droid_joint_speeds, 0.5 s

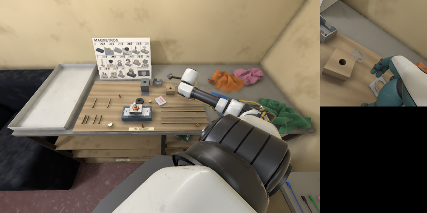R joints -13 57 103 20 -69 71, 390 -549 85, 1 0 -100, 62 -78 1, 64, tips 15 7 124, 24 86 125, 6 87 125, -10 40 66, -21 39 60. Torso joints 442. Base. Head -41 53. Camera 47 -54 677, 45 -39 -80, -65 -76 0

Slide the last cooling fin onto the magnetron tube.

[0.30, -0.18, -0.46, -0.17, -0.20, 0.21, 0.33, 0.000, 0.000, 0.000, 0.000, 0.000, 0.000, 0.000, 0.000, 0.000, 0.000, 0.000, 0.000, 0.000, 0.000, 0.000, 0.000, 0.000, 0.000, 0.000, 0.00, 0.00]
